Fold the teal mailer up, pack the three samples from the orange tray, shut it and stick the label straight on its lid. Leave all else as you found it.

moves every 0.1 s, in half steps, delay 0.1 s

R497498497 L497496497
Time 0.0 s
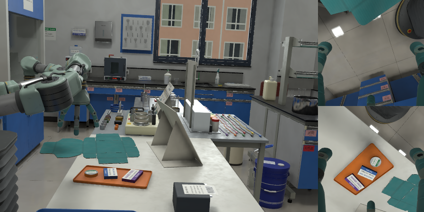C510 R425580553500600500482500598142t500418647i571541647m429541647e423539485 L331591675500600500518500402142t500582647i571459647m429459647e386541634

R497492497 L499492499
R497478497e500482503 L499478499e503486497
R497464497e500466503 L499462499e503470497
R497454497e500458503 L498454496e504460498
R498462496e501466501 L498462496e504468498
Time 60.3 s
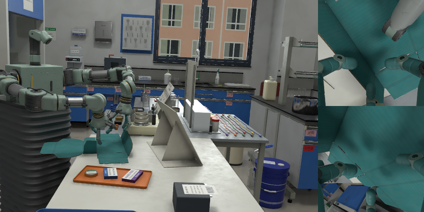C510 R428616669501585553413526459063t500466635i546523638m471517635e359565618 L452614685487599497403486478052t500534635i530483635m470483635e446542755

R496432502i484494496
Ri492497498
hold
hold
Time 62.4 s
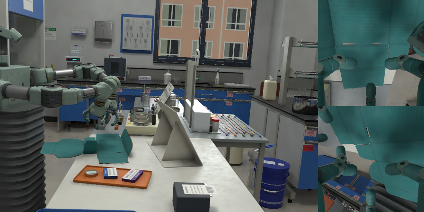C510 R415607681472584546447527419052t500466634i530517635m471517635e385560601 L428614707490599491429486430052t500534635i530483635m470483635e386542763

B500467542
B500476530
B500487517
B501492510
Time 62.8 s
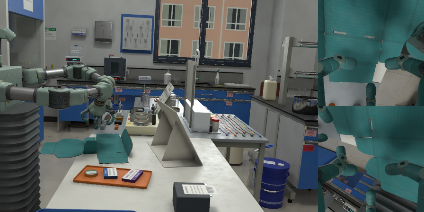C510 R412608682467584542458527413052t500466634i530517635m471517635e392560599 L421614709491599490439486422052t500534635i530483635m470483635e373542760

B504487518
B508474535
B512463549
B512460551
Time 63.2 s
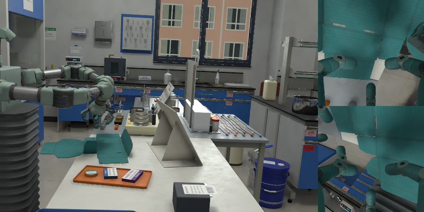C510 R412608686464585538465526410052t500466634i530517635m471517635e401560599 L419614714492599488446486417052t500534635i530483635m470483635e365542757

B510466542
B506480524
hold
hold
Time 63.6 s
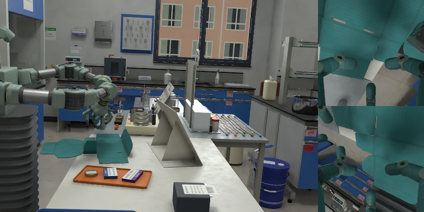C510 R414608682459584536474527407052t500466634i530517635m471517635e408560599 L418614711493599489454487412052t500534635i530483635m470483635e360542754

hold
hold
hold
hold
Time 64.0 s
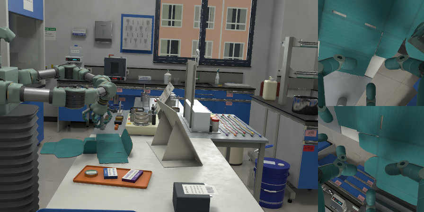C510 R412607686460585535475526407052t500466634i530517635m471517635e408560600 L416614715494599487454486412052t500534635i530483635m470483635e360542755

hold
hold
hold
hold
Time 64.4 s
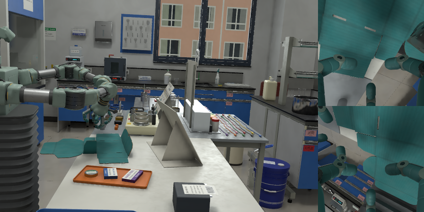C510 R413608685460584535474527407052t500466634i530517635m471517635e408560599 L417614713493599488454486412052t500534635i530483635m470483635e360542754

hold
hold
R535530478500520500500t500502498i498499498m502499498 L481514490498524496500
R571564463503538500500t500503500i495497499m504498499 L466532487496550493500
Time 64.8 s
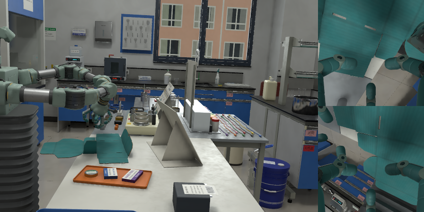C510 R413608685460585535474526407052t500466634i530517635m471517635e408560599 L417614714493599488454486412052t500534635i530483635m470483635e360542754

R599592448504554501500t500501500i497498498m503499498 L453548483496568490500
R604594447504554501500t500502500i496497498m504498498 L452550481494574489500
R594584451504550501500t500507497i490494495m510494495 L450552480495574487500
R577568460504542501500t500504499i498499500m501499500 L450550483494574489500
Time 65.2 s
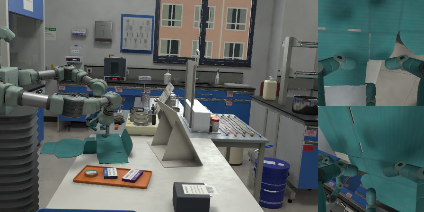C510 R428621679470584546451528417046t500468634i526515633m474515633e408569592 L411621711494599488427487433052t500534635i530483635m470483635e358545757

R546542475504526501500t500502499i495498498m504497498 L450548483494570489500
R521520487503514500500i504502502m496502502 L456542485496562490500
Ri503502501 L470528488497542492500
L484512493
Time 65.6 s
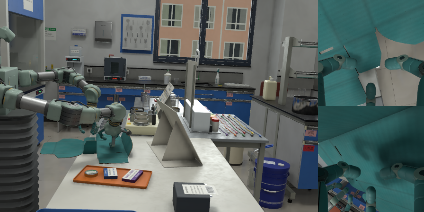C510 R439630674478582552436528428036t500472632i521512631m478512631e407575588 L403630708496599487405492470052t500534635i530483635m470483635e355549760

L494502497500506500500
R497496497
hold
hold
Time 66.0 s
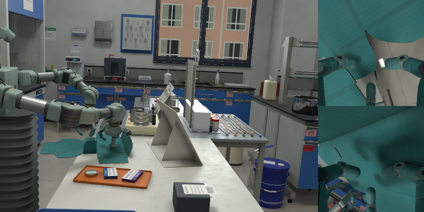C510 R439630674479582553436529429040t500472632i525514632m475514633e407575588 L401632708496599487402493479052t500534635i530483635m470483635e354550761

hold
R496496499 L497494497
L496494496
R497496500 L496494496
R497496500
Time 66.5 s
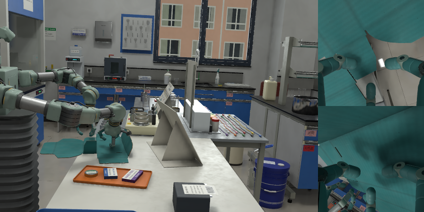C510 R438630674479582553436529429041t500472632i525514632m475514633e407575588 L401632708496599487402493479052t500534635i530483635m470483635e354550761

hold
R496496499
hold
R497498497
R497504497
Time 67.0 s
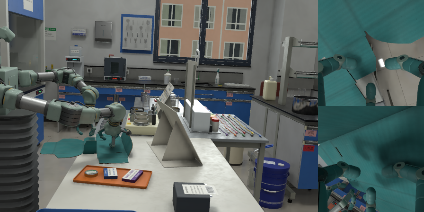C510 R438630675478582553436529429041t500472632i525514632m475514633e407575588 L401632708496599487403493479052t500534635i530483635m470483635e354550761

R497510497
R497514497
R497514497
R496518499
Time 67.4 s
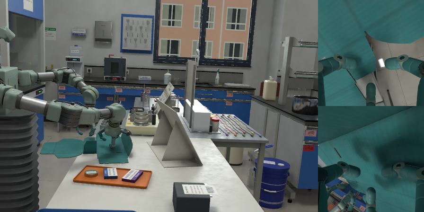C510 R439631674479582553436529429040t500472632i523514632m475514633e406576588 L401632708496599487403493479052t500534635i530483635m470483635e354550761

R494522500 L499498499
R496528502i504502503 L499498499
R494530503
Ri507503505
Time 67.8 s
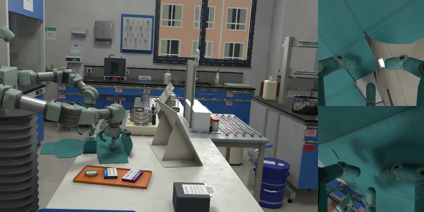C510 R439632674480583552436529429037t500472632i520512629m475514633e406576589 L401631707496599487402493479052t500534635i530483635m470483635e354550761

Ri510503506
Ri511504507
Ri513505507
Ri514505508
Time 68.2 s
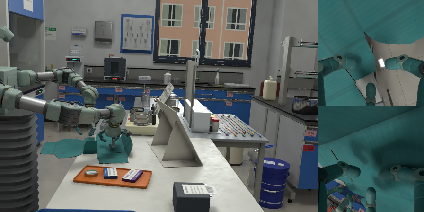C510 R439632673480584551436528429036t500472632i518512629m475514633e406576590 L400631707496599487402493479052t500534635i530483635m470483635e354550761

R492528503i515505508
R492532503i516505508
R492536503i516505507
R492538503i517506507
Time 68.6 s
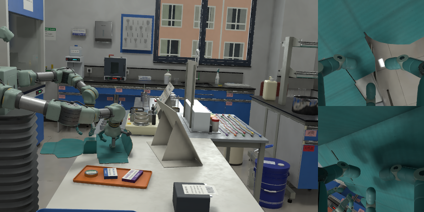C510 R439632674481584550436528429037t500472632i519513631m475514633e406575590 L400631707496599487402493479052t500534635i530483635m470483635e354550761

R492540503i518506507
Ri520506507
R492540503i521506508
Ri522507508
R492542503i523507508
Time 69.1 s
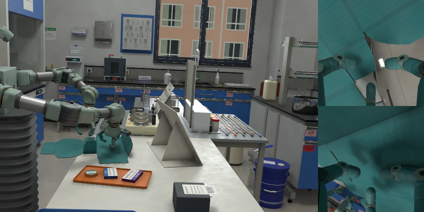C510 R439633674481585549436528429037t500472632i519512631m475514633e406575590 L400631707496599487402493479052t500534635i530483635m470483635e355550761

Ri524507508
Ri525508508
Ri526508508
Ri527508508
Ri527508508
Ri528508508 L503502500
Ri529509508 L507514501
Ri529509508 L509526503
